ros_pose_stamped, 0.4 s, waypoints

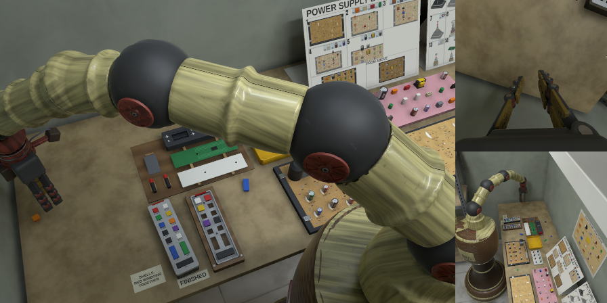R 801 -112 108, -1 0 -100, -84 54 0, 34. Base. Camera 290 287 957, 11 -59 -80, -98 -21 2
pose: {position: {x: 0.8006, y: -0.1117, z: 0.1082}, orientation: {x: 0.479, y: -0.878, z: 0.000, w: 0.003}}
gripper: {position: 0.0344}
base: {forward: 0.0000, left: 0.0000, turn_left: 0.000}

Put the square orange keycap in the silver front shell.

pose: {position: {x: 0.8482, y: -0.0962, z: 0.0670}, orientation: {x: 0.429, y: -0.903, z: 0.002, w: -0.005}}
base: {forward: 0.0003, left: -0.0001, turn_left: 0.000}
